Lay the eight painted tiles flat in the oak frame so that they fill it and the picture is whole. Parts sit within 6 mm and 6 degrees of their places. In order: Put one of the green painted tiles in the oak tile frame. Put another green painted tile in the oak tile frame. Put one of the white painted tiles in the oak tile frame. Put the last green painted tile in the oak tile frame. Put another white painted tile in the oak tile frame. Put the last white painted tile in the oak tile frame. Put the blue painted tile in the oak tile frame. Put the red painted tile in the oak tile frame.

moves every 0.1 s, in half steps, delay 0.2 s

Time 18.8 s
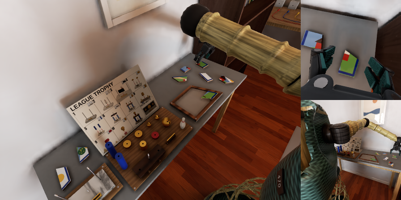C547 R584675513479594527580500560093e540563408

R506522502503504500496
R506522499
R504516498500502500500
R501512498
R501508498
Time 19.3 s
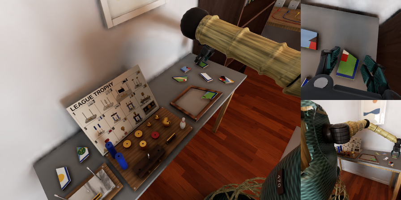C547 R585681514480594528582500558070e540566409

hold
R502502497500500500478
hold
R501500498
hold
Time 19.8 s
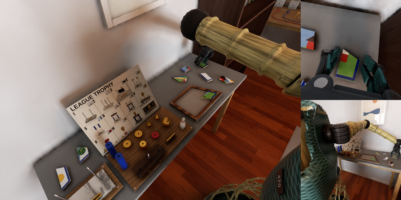C547 R585683514480594528582500557057e540567409

R500498497
R501490496
R499480492502500501490
R495464474502502501500
R490452454500508500500
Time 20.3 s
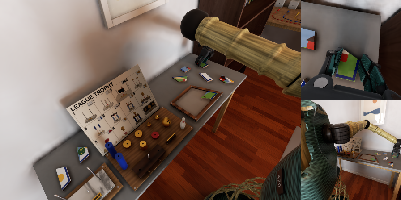C547 R585682514480594528582500557056e540567409

R481452430498520499500
R477460412498530499500
R475470405498536499500
R475478402498540499500
R475486402498542499500
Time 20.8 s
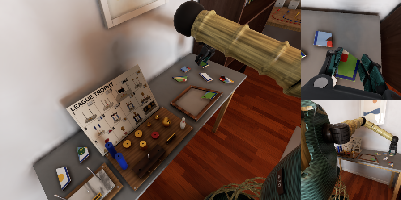C547 R581671500484594531589500546056e530556397

R473488401498544499500
R473490398498546499500
R474494396498546499500
R474498396498546499500
R474498399498544499500
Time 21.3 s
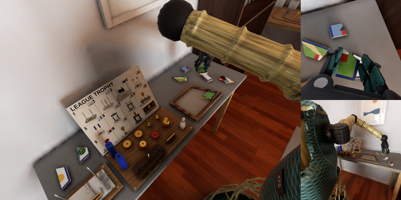C547 R574667474497594535600500508056e516547372

R474500396498544499500
R474502394497546500500e488456417
R474504394498546499500e514420445
R474506394498544499500e531402466
R472508392499542502500e532414469
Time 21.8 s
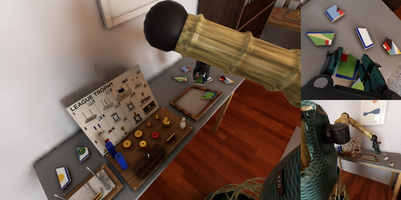C547 R567666447511594533595500467056e509539347

R470510391499538502500e519444459
R470512391497534500500e503472447
R474516394497530500500e491492440
R478520407499520502500e491498450
R481522420500510500500e496498466
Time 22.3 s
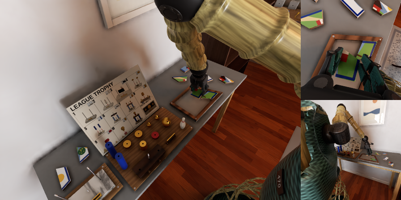C547 R559669416523594526575500434056e516517334

R487522439e498498486
R491522455e498504499
R497518475e493512502
R500514490
hold
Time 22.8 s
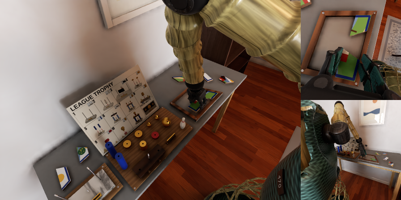C547 R554674399525594525570500429056e518513333

R501504498499500502500
hold
hold
hold
hold
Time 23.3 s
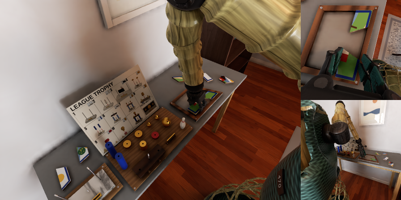C547 R554675399524594524570500429056e519512335

R506502499
hold
hold
R503502500
hold
hold
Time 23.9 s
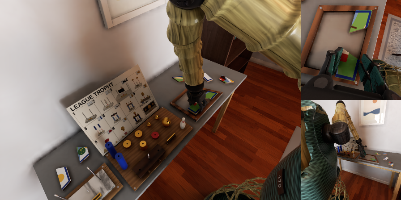C547 R554675399524594524570500429056e519512336

R503504500
R503508500
R502512501502502501500
R502514501
R504512501
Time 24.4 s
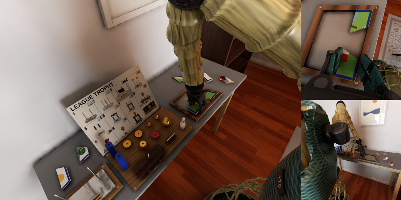C547 R554676399524594524570501428056e519513338

R506510499
R504508498
R504508498
R504506498
R504506498
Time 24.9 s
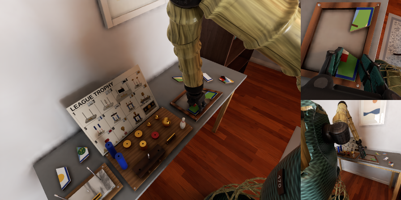C547 R554679399524594525570501428056e519513341

R504502498
hold
hold
hold
hold
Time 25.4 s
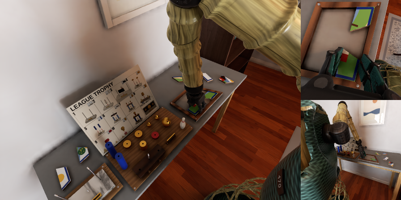C547 R554679399524594525570501428056e520513342

hold
R504502495
R505502491
hold
R505502496500500500510
R504502498500500500508
hold
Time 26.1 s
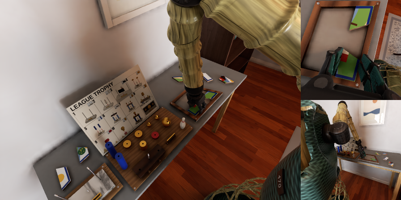C547 R554679398524594525570501428056e520513342

hold
R504500501
R504496501
R505490504
R511478516500496503500
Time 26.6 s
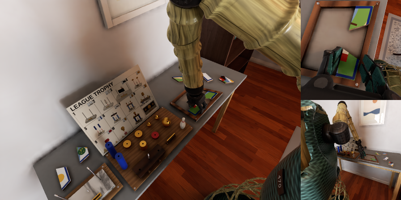C547 R554678398524594525570501428064e519513340

R516472528501494506500
R518478532501494508500
R515490527501492508500e578460606
R511494521501490508500e577470600
R513492520501490508500e564482577
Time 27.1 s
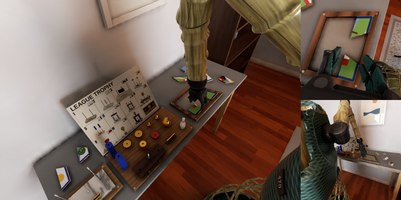C547 R556673404520595526573504431064e536501360

R513490523503490510500e561486568
R514490534505484514500e583488585
R518492542506480515504e606492598
R522492550507476513500
R523490556509472512503
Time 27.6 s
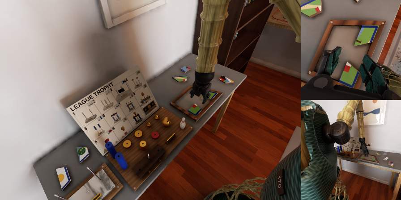C547 R559671410509595529579511439064e556495380

R523490558511470509500e613510580
R525492560511470506500e613516573
R529496563512470501500e600520560
R529496563511472499505e583520544
R528496562511472493500e568518533
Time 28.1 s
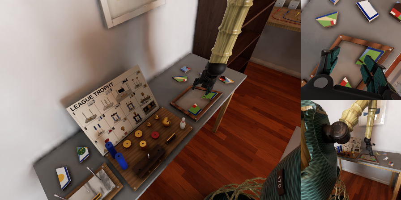C547 R564668425492593536590522463070e591495404

R526496561510472490500e541514522
R528500562511470489503e523514516
R527500564510470487504e521514516
R528502562508472486500e522516517
R529502563508472486500e515516514
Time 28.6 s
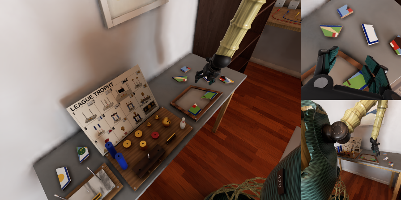C547 R572668444487590541598517494079e613499413

R529504560510472487500e513520515
R528504562509472489500e518520516
R526506561509472492500e531526522
R527508559509474492500e547534524
R526510551509476495500e558538527
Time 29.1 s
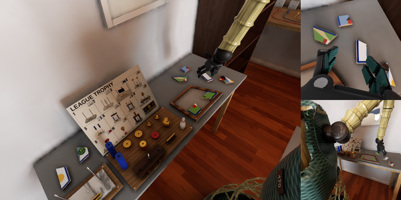C547 R578669459487589543598506519079e621502416

R521512544508480499500e547536524
R516512532507486501500e528532519
R511514521504490501500
R507510513
R505506506
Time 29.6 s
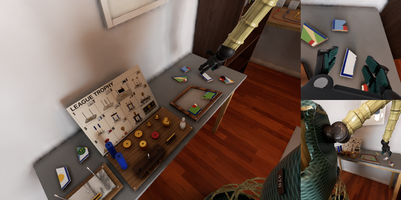C547 R584673473480587546592500539079e639512422

hold
hold
hold
R502500497
hold
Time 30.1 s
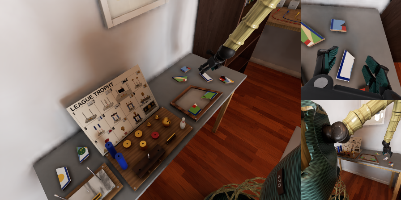C547 R585674475479586546591500540079e640513423

R501500496
R501498496
hold
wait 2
R502508497500500500497
R501516496
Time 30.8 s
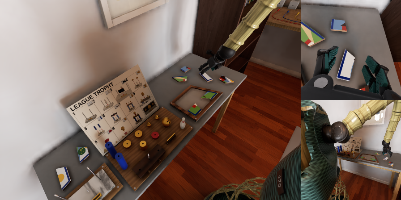C547 R585674474479586546591500540079e640513423

R499524494500500500483
R499526494500502500482
R501524496
R500520497
R501514498
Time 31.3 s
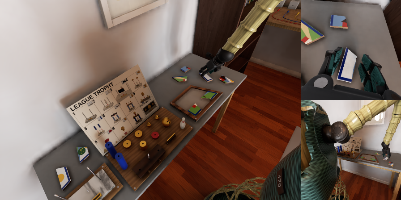C547 R584680474480586546592500540058e640518426

R502508497
R502504497
R501502498502500501478
hold
R501500498500500500500
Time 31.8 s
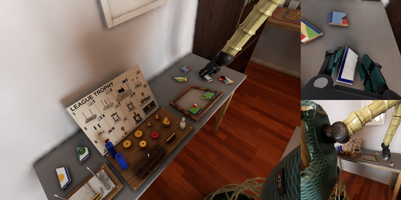C547 R584682474480586546592500540057e641521427

hold
hold
R502492497
R499482494500500500490
R489466481500504500500
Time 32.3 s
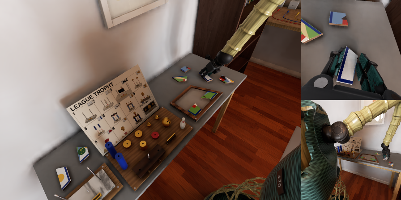C547 R584682473480586546592500540044e641520427

R474454468500510500500
R459452448500520500500
R448460437501530498500
R443470430501538498500
R441480429500544500500
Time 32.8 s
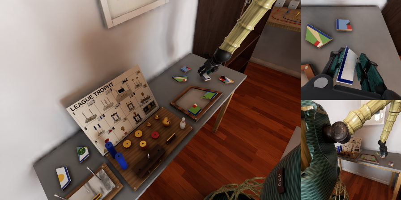C547 R578672466485586548596500529044e633511423

R445486430499546502500
R446492433497544500500
R444496432497546500500
R442498428500548500500e387508476
R442500428500548500500
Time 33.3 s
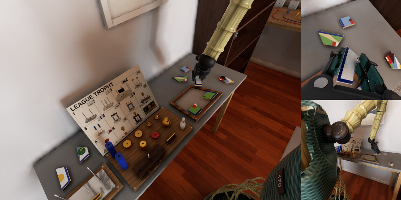C547 R561667446508586550599500484044e600504414

R444502429499548502500
R443508433499546502500e417524484
R443510433499544502500e427532489
R451514439497540500500e435534493
R458518447499534502500e441534495
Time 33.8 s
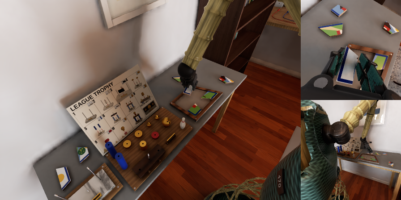C547 R546668427529586543583500444044e578507408

R468522460499526502500
R478522473499516502500
R488516486
R496510495
R501504498
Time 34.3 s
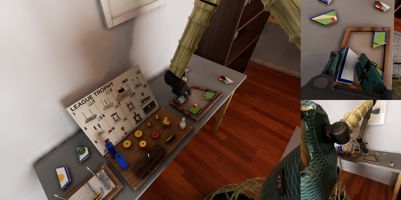C547 R538673418536586535570500428044e567513407

R503502500500500500500
hold
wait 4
R500500500
hold
hold
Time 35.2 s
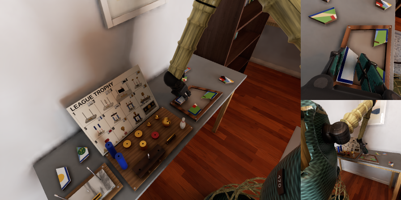C547 R537674418536586535570500428044e567514407

hold
R502502497
R502506494
R502510494500502500500
R501510496
R501510498
R501510498
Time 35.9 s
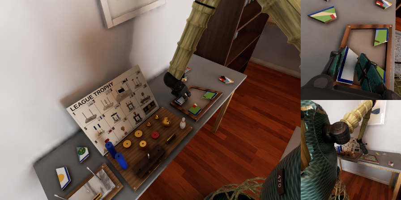C547 R537675418537586535570500428044e566515407

R501510498
R500508497
R501506498e492518507
R501504498e495514506
R501504498e492514504
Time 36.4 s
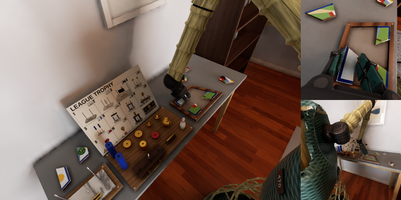C547 R537678418537586535569500428044e564517407

R501504498e490514503
Re493512502
R501500498
hold
hold
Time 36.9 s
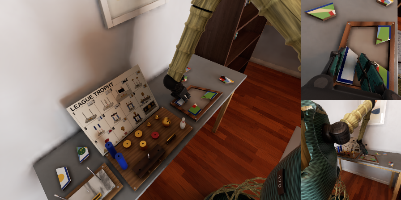C547 R537678418537586535569500428044e564517407

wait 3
R500500497
hold
R500500497
R500500497500500500510
R501500498500500500508
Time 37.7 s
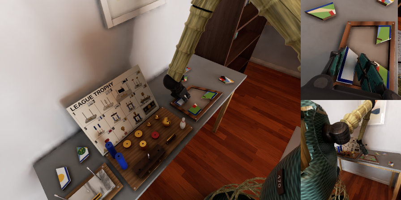C547 R537678418537586535569500428044e564517407

hold
hold
R501498498
R502490501
R501480506500498500500
R501470518495486506500
